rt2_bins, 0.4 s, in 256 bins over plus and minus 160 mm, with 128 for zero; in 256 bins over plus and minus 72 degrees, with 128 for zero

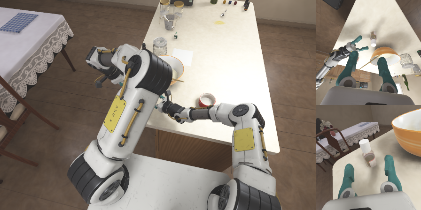R 522 149 65, 48 85 -21, 87 -49 0, 72. L 475 259 227, 24 -35 -90, 91 42 8, 46. Camera 13 15 819, 53 11 -84, 21 -98 0

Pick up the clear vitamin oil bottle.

0 140 152 117 129 128 128 0 128 128 128 128 128 128 92
